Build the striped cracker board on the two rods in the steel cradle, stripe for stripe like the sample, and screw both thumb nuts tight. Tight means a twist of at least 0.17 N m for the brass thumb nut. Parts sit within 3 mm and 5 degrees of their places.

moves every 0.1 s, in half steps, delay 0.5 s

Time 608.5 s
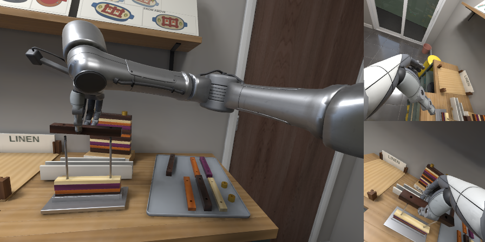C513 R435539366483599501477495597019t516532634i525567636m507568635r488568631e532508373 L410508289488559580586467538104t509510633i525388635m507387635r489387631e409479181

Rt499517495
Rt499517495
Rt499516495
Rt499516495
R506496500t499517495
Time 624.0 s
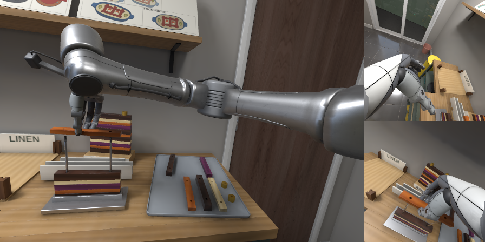C513 R435541366484599501479496598019t515532634i525567636m507567635r489567631e530513372 L410508289488559580586467538104t509510633i525388635m507387635r489387631e409478180

R503504500500500503500t500517495
R503508500t500517495
R504510501t500517495
R503508500t500517495
R504508498t500517495
R504508498500502500500t500517495
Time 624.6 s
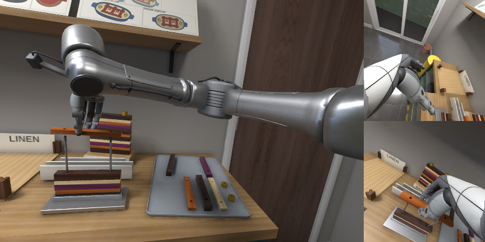C513 R435542366483599501479495598019t515532634i525567636m507567635r489567631e531514372 L410508289488559580586467538104t509510633i525388635m507387635r489387631e409478181

R504508498t500517495e499502499
R504510498500502500500t500517495e499500499
R504510501t500517495
R504510501t500517495r500496498
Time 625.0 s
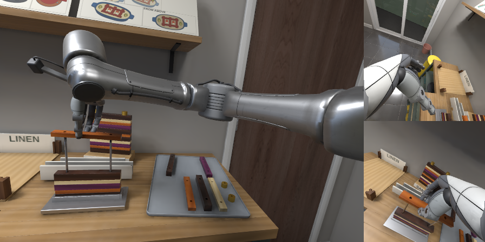C513 R435544366483598501479495598019t515532634i525567636m507567635r489567631e531515372 L410508289488559580586467538104t509510633i525388635m507387635r489387631e409478181

R503508500500496500500t499517495
R503508497t499517495
R504508498t499517495r500497499
R503506500t499517495
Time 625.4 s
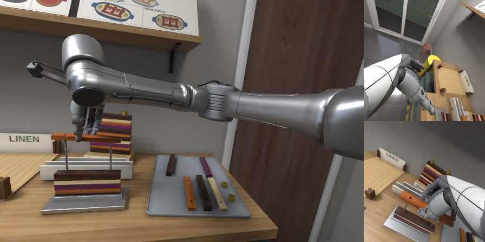C513 R435546366483598501480495598019t515532634i525567636m507567635r489567632e531516372 L410508289488559580586467537104t509510633i525388635m507387635r489387631e409478180

Rt499517495
Rt499517495
Rt499517495
Rt499517495
